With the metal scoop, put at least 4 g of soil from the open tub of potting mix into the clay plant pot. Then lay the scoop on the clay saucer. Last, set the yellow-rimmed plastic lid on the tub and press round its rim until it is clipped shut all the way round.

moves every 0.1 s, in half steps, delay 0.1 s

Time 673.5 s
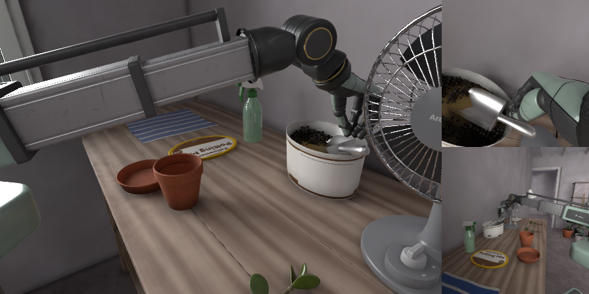C524 R566552388509599511595488529000t515542624i521552626m504551625r488551622e512510365

hold
hold
hold
hold
hold
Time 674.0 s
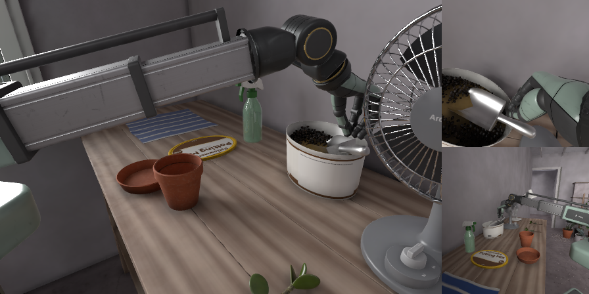C524 R566552388509599511595488529000t515542624i521552626m504551625r488551622e512510365

hold
hold
hold
hold
hold
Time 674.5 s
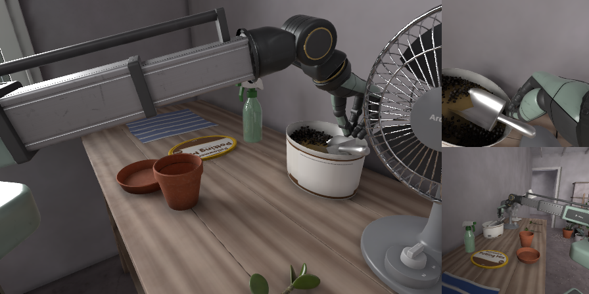C524 R566552388509599511595488529000t515542624i521552626m504551625r488551622e512510365

hold
hold
hold
R500500500493502500500i500498499
R500502500484504498500t500497500i500503500m500505500r499506500
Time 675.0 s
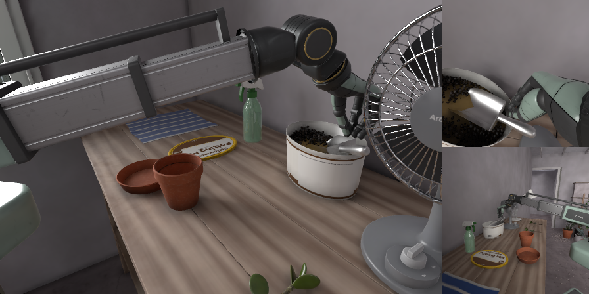C524 R566552388509599511595488529000t515542624i521552626m504551625r488551622e512510365

R500504503470506497500t500487500i501515501m500514501r499514500
R499506504460508498500t500482500i500513499m500517500r500518500
R501508506452510497500t500485500i499514499m500514500r501512500
R501508506451512496500r501507500
R501510506449512495500r500503500
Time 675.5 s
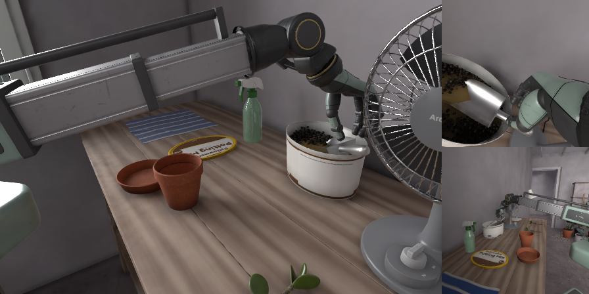C524 R566554388511599487596493526028t515525624i521568625m504569625r488569622e511509374

R501510506449510495500
R501512506450510498500
R502512504451510496500
R502510504457510498500
R500506503467508498500
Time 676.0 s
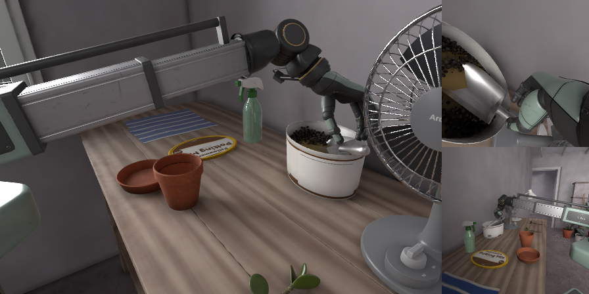C524 R566556388511587451598499520032t515523624i521571625m504571625r488571622e511514394

R502502501478504499500
R500502500
hold
hold
R500498497
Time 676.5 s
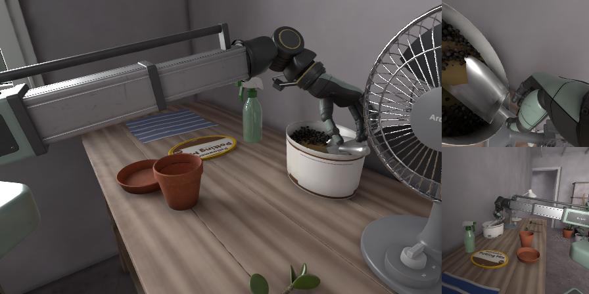C524 R566557388511581443598500518032t515523624i521571625m504571625r488571622e512516398

hold
hold
hold
hold
hold
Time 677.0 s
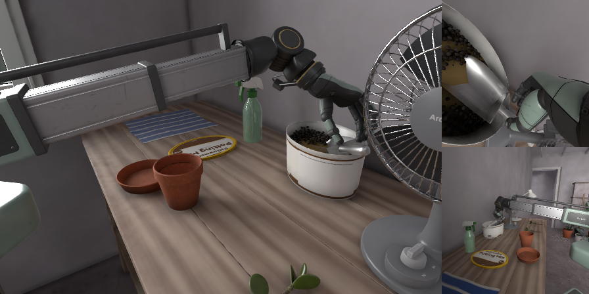C524 R566556388511581443598500518032t515523624i521571625m504571625r488571622e512516398

hold
hold
hold
hold
hold
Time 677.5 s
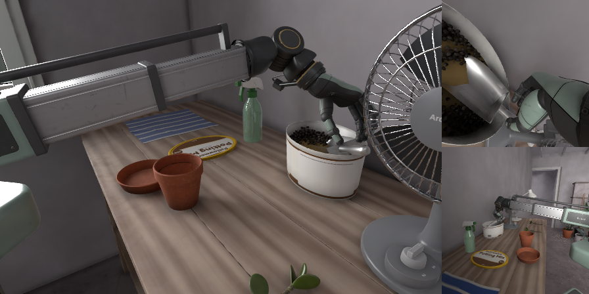C524 R566556388511581443598500518032t515523624i521571625m504571625r488571622e512516398

hold
hold
hold
R500508497
R500518497
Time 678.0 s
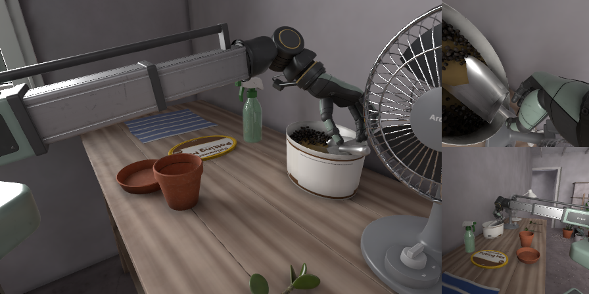C524 R566556388511581443598500518032t515523624i521571625m504571625r488571622e512516398

R500526497
R501526496
R501522496
R501520496
hold
